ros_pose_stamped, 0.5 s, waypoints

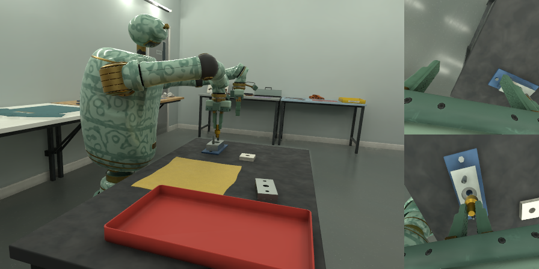R 425 131 114, 1 -1 -100, 98 -20 2, 15. L 518 326 162, 0 0 -100, 0 -100 0, 110. Base. Camera 483 -1226 347, -9 98 -20, 99 10 4
right_pose: {position: {x: 0.4249, y: 0.1312, z: 0.1135}, orientation: {x: 0.776, y: 0.631, z: 0.001, w: 0.009}}
right_gripper: {position: 0.0150}
left_pose: {position: {x: 0.5180, y: 0.3256, z: 0.1618}, orientation: {x: 1.000, y: 0.000, z: -0.001, w: 0.000}}
left_gripper: {position: 0.1100}
base: {forward: 0.0000, left: 0.0000, turn_left: 0.000}

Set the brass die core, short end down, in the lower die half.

right_pose: {position: {x: 0.4185, y: 0.1315, z: 0.0812}, orientation: {x: 0.765, y: 0.644, z: 0.002, w: 0.009}}
right_gripper: {position: 0.0000}
left_pose: {position: {x: 0.5188, y: 0.3255, z: 0.1611}, orientation: {x: 1.000, y: 0.000, z: 0.000, w: 0.000}}
base: {forward: -0.0004, left: 0.0002, turn_left: 0.001}
